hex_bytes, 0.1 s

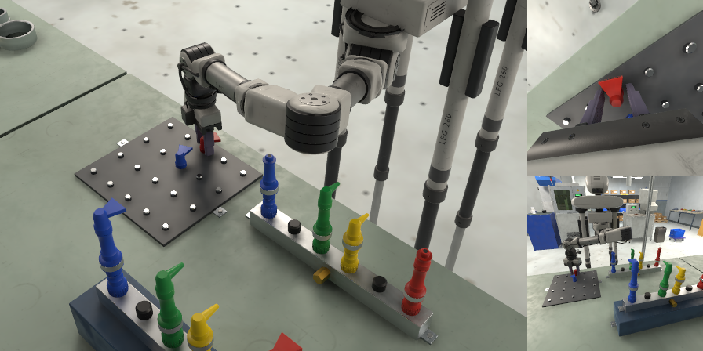R -135 950 1146, 0 100 -1, 43 -1 -90, 40. Base. Camera 966, 0 67 74, 100 0 0

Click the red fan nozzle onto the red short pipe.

800800800800800800FFF800800800
